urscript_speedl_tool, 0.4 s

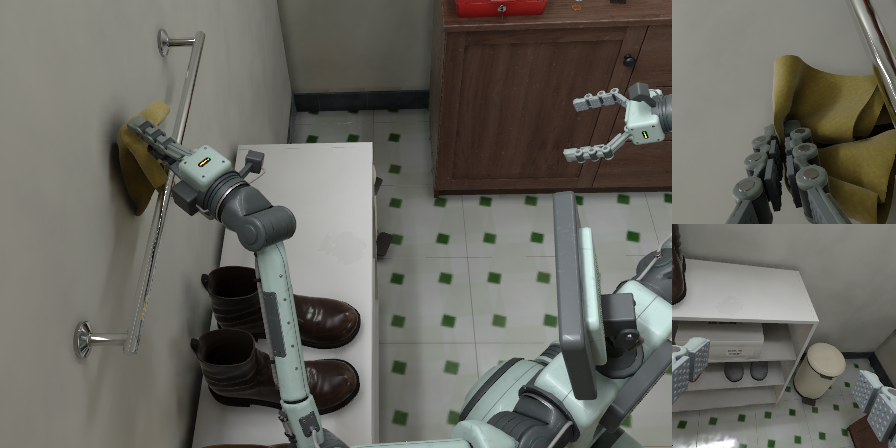R 370 991 921, -83 48 29, 31 -3 95, 116. L -320 703 688, -75 -7 66, -9 100 1, 4. Camera 1562, -6 81 59, 100 7 0

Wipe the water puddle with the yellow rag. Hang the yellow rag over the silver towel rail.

speedl(in_tool([0.000, 0.000, 0.000, 0.00, 0.00, 0.00]), a=5) # right
rq_move(0) # right
speedl(in_tool([0.054, 0.102, -0.065, -0.09, -0.01, -0.08]), a=5) # left
rq_move(243) # left
